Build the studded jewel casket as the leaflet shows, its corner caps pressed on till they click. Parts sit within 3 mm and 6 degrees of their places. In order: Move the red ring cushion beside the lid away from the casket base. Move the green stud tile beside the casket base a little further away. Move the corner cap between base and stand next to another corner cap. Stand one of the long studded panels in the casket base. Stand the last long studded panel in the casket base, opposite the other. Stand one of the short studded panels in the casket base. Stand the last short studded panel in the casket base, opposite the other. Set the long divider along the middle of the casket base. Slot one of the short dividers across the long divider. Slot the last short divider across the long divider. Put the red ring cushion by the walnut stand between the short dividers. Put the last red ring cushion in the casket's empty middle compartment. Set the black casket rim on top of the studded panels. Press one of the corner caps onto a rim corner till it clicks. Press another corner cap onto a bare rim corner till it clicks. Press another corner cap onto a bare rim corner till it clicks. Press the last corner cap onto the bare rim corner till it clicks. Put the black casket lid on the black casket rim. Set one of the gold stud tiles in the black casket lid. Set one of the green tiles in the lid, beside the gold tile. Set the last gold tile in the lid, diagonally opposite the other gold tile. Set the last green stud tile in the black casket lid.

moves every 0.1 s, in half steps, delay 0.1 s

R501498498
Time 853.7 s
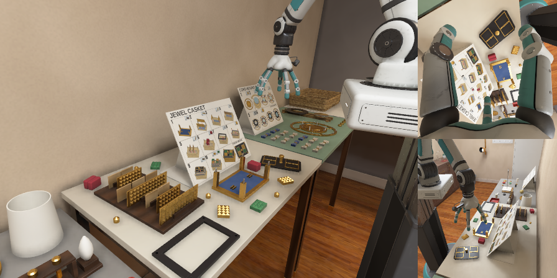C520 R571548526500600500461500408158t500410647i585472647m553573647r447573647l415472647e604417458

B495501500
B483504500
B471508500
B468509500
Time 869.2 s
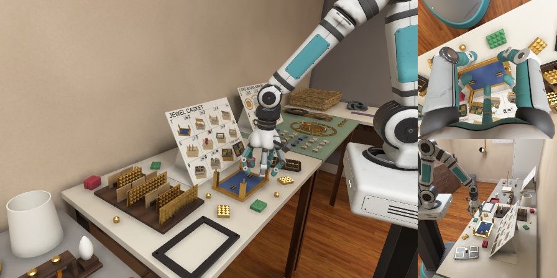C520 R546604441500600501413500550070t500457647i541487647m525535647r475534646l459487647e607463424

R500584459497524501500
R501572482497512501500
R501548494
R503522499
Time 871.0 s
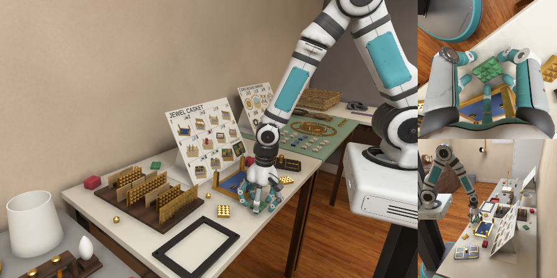C520 R545628436500600500420500560069t500457646i540487646m524534646r475534646l459486646e585472427

Rm501501501r500501501
Ri500500501m500500501r500500501
Rt500504499i495501499m497495499r503496499l505502499
Rt500507499i490503498m494491498r506492498l510503498
Rr506491498
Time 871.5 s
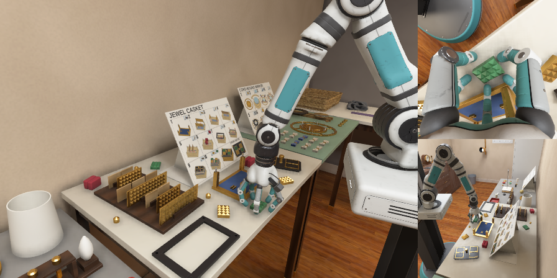C520 R545628436500600500420500560066t500458645i538488645m523532645r477532645l461488645e585472427

R504526502t500508499i491503498m494491498r506492498l510503498
Rt500506500i496501500m498497500r502497500l504501500
Rt500504500i499500501m500500501r500499501l500500501
Rt500503501i501499501m502502502r498502502l498499501
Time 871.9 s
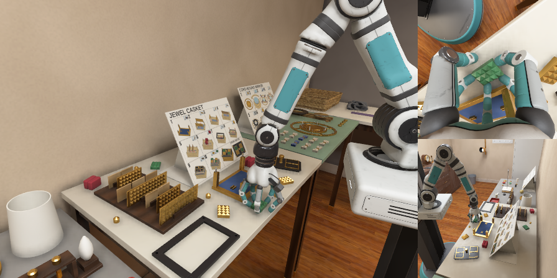C520 R546628435501600499420502560055t500459645i533490644m519526644r480527644l467489644e585473427

R500524504503500504500t500502501i503499502m503503502r498503502l497499502
Rt500501501i504498502m503504502r497504502l496499502
Rm504505502l495498502
R500522504t500500501i505498502r496505502
R500510504l494498502
R500492504i506498502m504505502
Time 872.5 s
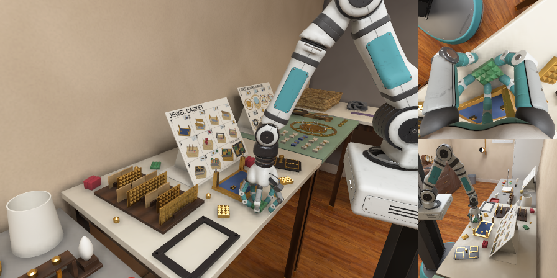C520 R546628435501600499420501561058t500459645i534489645m520528644r479529644l466489645e585472427

R503458504t500499501i506498502m504506502r496505502l494498502
R504432502t500498501i505499501m504505502r497504502l496499501
Rr498503501
R503492499t500499500m501502500
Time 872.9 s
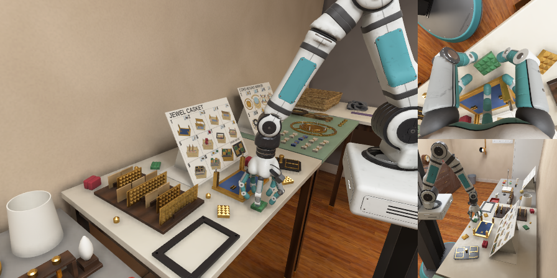C520 R546619436500600500420500560069t500457647i540487647m525534647r475534647l460487647e595467425

R500508500
hold
hold
hold
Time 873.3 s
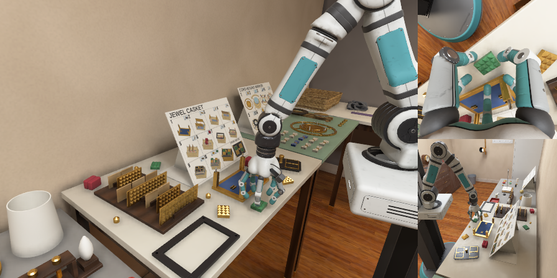C520 R546620436500600500420500560070t500457647i541487647m525535646r475535647l460487647e594468425

hold
hold
hold
R504500502
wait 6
R499510497500498500500
R497522494
R495536493500498500500
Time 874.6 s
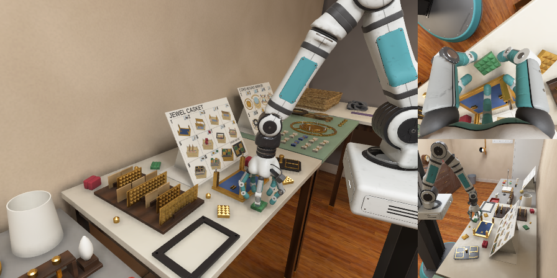C520 R545622435500600500420500560070t500457647i541487647m525535646r475535647l460487647e591469426

R497546494
R499542497
R502528501499498502500
R504528502
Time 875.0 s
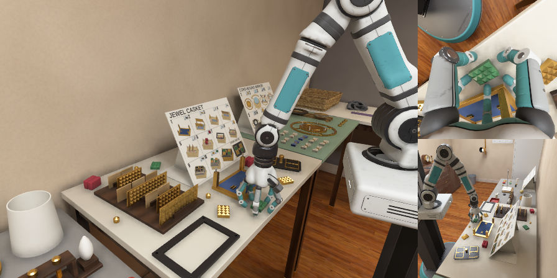C520 R544628434500600500419500559069t500457646i540487646m524534646r475534646l459487646e585472426

Ri501499501m501500501
R504528500500500500500t500500501i502499501m502500501
hold
Ri502499502m502501502r500501502l499500502
hold
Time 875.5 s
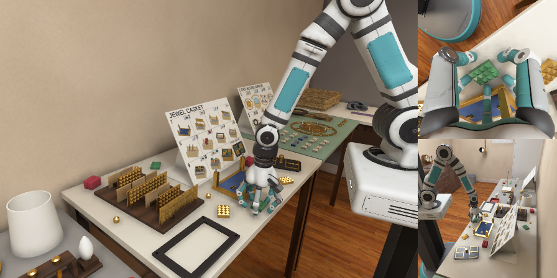C520 R544628434500600500419500559069t500457646i540487646m524535646r475534646l459487646e585472426

hold
Rt500500501i503498502m503501502
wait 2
R504518502t500500501
R504502502i504498502
R504470500m504502502l498500502
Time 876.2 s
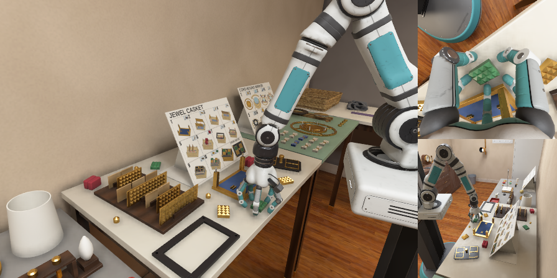C520 R544627434500600500419500559069t500457647i540487647m524534647r475534647l460487647e586472426

R503434499r499502501l498500501
R504424502t500500499i499500499m499500499r500500499l500500499
R504456502i498501499l501500499
Ri498501499l501500499
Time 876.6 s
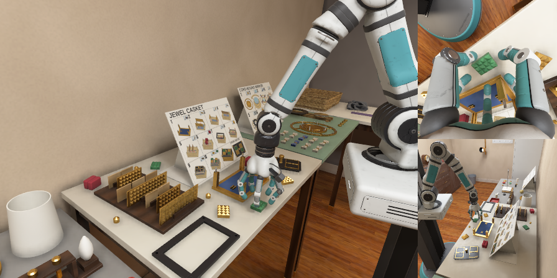C520 R544616434499600500419499559071t500457647i542486648m527535648r475535647l458487647e597466424

hold
R502496501
R504482502
R504474502
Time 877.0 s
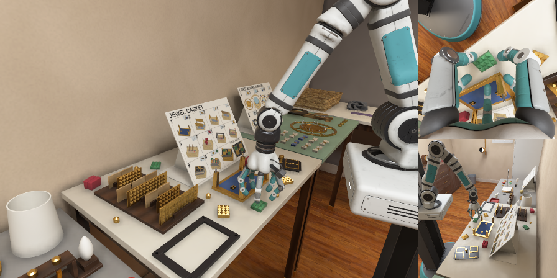C520 R544614434500600500419500559070t500457646i541486647m526535647r475535647l459487647e599466424

R507484508
R508500514
R508518511
R504526505
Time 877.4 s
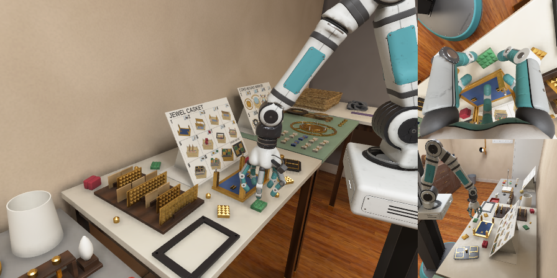C520 R545613436500600500419500559070t500457646i541486647m526535647r475535647l459487647e599465424

R502518501
hold
hold
hold
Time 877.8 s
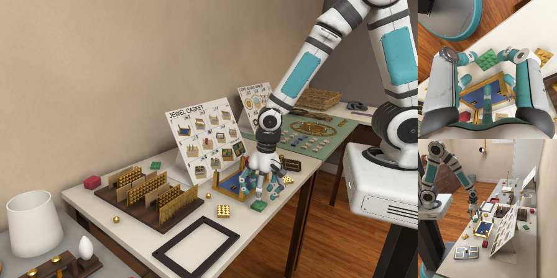C520 R545616436500600500419500559070t500457646i541486647m526535647r475535647l459487647e597466425

hold
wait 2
R502510501
R500522500
R500538500
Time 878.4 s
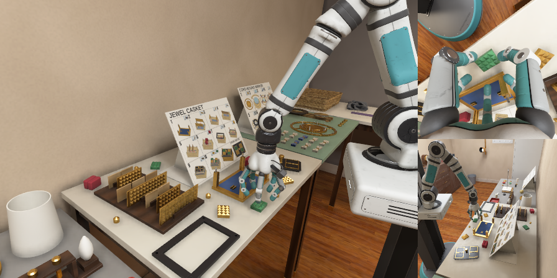C520 R545619436500600500419500559070t500457646i541486647m526535647r475535647l459487647e595467425

R500546500
R502540501
R502526501
R502512501
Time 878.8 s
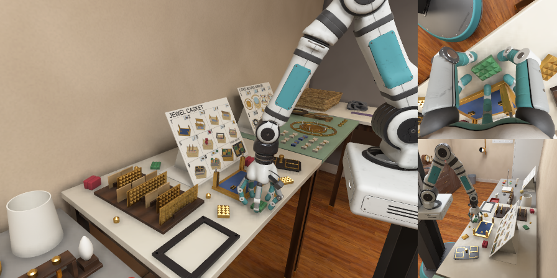C520 R545627436500600500419500559070t500457646i541486647m526535647r475535647l459487647e587472427

hold
hold
Rt500501500i498501500m498498500r501499500l502501500
Rt500505500i494502500m496495500r503496500l505502500
Rt500508500i491503500m494493500r505493500l508503500
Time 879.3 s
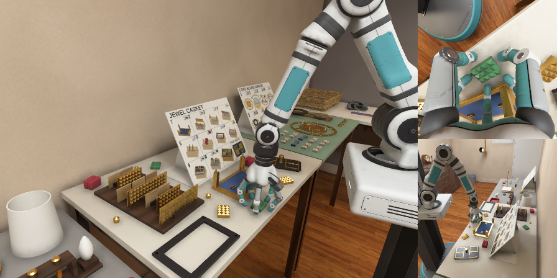C520 R545627436500600500419500559067t500459646i539487647m524533647r476534647l461488647e586472427

Rt500510500i490503500m494491500r506491500l510503500
Rt500511500i489504500m493491500r507491500l511503500
Rt500511500m493491500r507490500l512503500
R504500502t500511500i500500499m493491499r507490500l500500499
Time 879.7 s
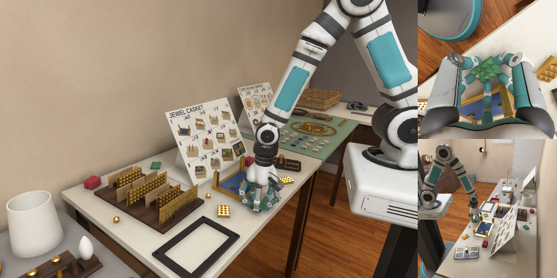C520 R545627436500600500419500559042t500471647i532490648m517523647r483524647l468490648e587472427

Rt500501499i496501498m499498499r500499499l503500498
Rt500505497i487503495m497493496r503495496l511503495
Rt500509495i482505494m494489494r505490494l518505494
Rt500512494i479506492m492486492r508487493l521506492
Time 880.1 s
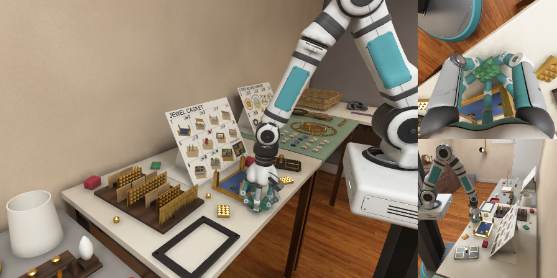C520 R545627436500600500419500559039t500472647i532490647m515522647r485522646l469491647e586472427

Rl520505492
Ri480505492r506488494
Rm494487493
hold
R502498501
R502486501
R505472496500498500500t500512495i480504492m495486494r505487494l520504492
